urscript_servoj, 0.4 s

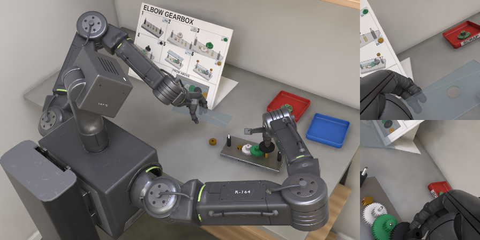R joints 117 64 -120 116 87 -45 19, 505 -214 937, -1 0 -100, 82 57 0, 9, tips 13 29 104, 20 50 105, 5 49 105, -9 35 47, -18 35 43. L joints 123 24 -119 126 66 -68 128, 460 20 953, 6 -22 -97, -97 -26 0, 36, tips 13 -11 104, 20 -64 105, 6 -56 105, -9 -36 47, -18 -35 43. Torso joints 641. Base. Camera -303 -671 1909, 51 52 -69, 66 -75 -8
servoj([2.0472, 1.1120, -2.0965, 2.0192, 1.5225, -0.7790, 0.3278]) # right
rq_move(228) # right
set_thumb([0.013, 0.029, 0.104]) # right
set_index([0.020, 0.050, 0.105]) # right
set_middle([0.005, 0.049, 0.105]) # right
set_ring([-0.009, 0.035, 0.047]) # right
set_little([-0.018, 0.035, 0.043]) # right
servoj([2.1510, 0.4107, -2.0686, 2.1941, 1.1522, -1.1809, 2.2338]) # left
rq_move(141) # left
set_thumb([0.013, -0.011, 0.104]) # left
set_index([0.020, -0.064, 0.105]) # left
set_middle([0.006, -0.056, 0.105]) # left
set_ring([-0.009, -0.036, 0.047]) # left
set_little([-0.018, -0.035, 0.043]) # left
set_torso([0.641])
set_base([0.000, 0.000, 0.0000])

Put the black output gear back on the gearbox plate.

servoj([2.0338, 1.1204, -2.0996, 2.0228, 1.5073, -0.7608, 0.3297]) # right
rq_move(255) # right
set_thumb([0.014, 0.040, 0.100]) # right
set_index([0.019, 0.044, 0.103]) # right
set_middle([0.005, 0.044, 0.102]) # right
set_ring([-0.009, 0.036, 0.046]) # right
set_little([-0.018, 0.035, 0.042]) # right
rq_move(188) # left
set_thumb([0.013, -0.023, 0.104]) # left
set_index([0.020, -0.059, 0.104]) # left
set_middle([0.005, -0.051, 0.103]) # left
set_base([0.000, 0.000, 0.0003])
